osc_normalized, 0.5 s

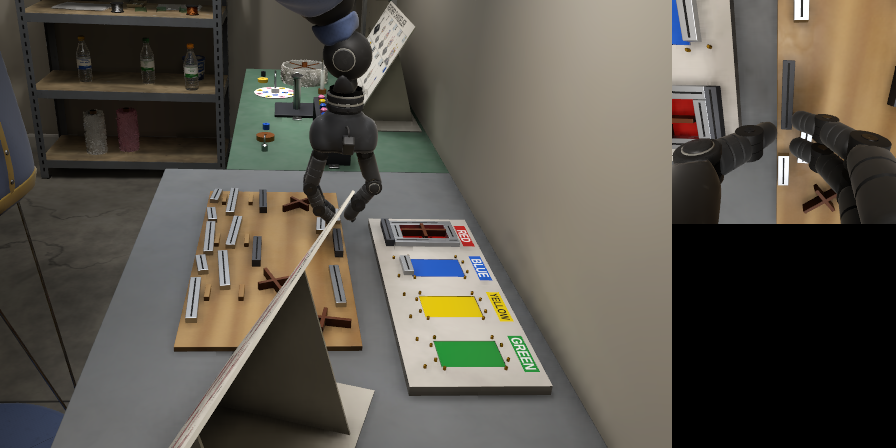R 755 80 63, 0 0 -100, -99 -14 0, 13, tips 0 -19 176, 15 17 178, -15 17 178. Base. Camera 855 -1009 561, -9 90 -43, 99 12 4

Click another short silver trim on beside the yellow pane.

[-0.209, 0.174, -0.062, 0.005, -0.003, -0.026, 0.82, 0.000, 0.000, 0.000, 0.000, 0.000, 0.000, 0.000, 0.000, 0.000, 0.000, 0.000, 0.000]
